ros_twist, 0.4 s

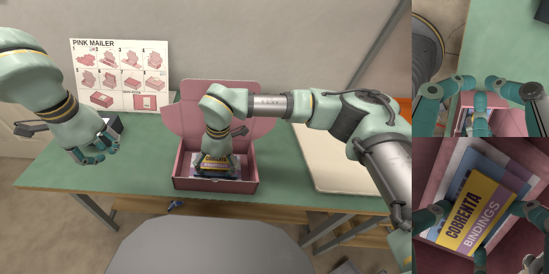R 446 -1 50, 0 0 -100, -100 0 0, 80, tips 0 -49 147, 41 24 146, -41 24 146. L 370 272 191, 21 0 -98, 69 71 15, 14, tips 0 15 146, 13 -8 146, -13 -8 147. Base. Head 4 46. Camera 106 7 534, 69 5 -72, 7 -100 0

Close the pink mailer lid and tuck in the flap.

right_twist: {linear: {x: -0.001, y: -0.017, z: 0.140}, angular: {x: 0.04, y: 0.01, z: 0.07}}
right_gripper: {position: 0.080}
right_thumb: {thumb_x: 0.000, thumb_y: 0.000, thumb_z: 0.000}
right_index: {index_x: 0.000, index_y: 0.000, index_z: 0.000}
right_middle: {middle_x: 0.000, middle_y: 0.000, middle_z: 0.000}
left_twist: {linear: {x: 0.000, y: 0.000, z: 0.000}, angular: {x: 0.00, y: 0.00, z: 0.00}}
left_gripper: {position: 0.014}
left_thumb: {thumb_x: 0.000, thumb_y: 0.000, thumb_z: 0.000}
left_index: {index_x: 0.000, index_y: 0.000, index_z: 0.000}
left_middle: {middle_x: 0.000, middle_y: 0.000, middle_z: 0.000}
cmd_vel: {linear: {x: 0.000, y: 0.000}, angular: {z: 0.000}}
head: {pan: 0.00, tilt: 0.00}
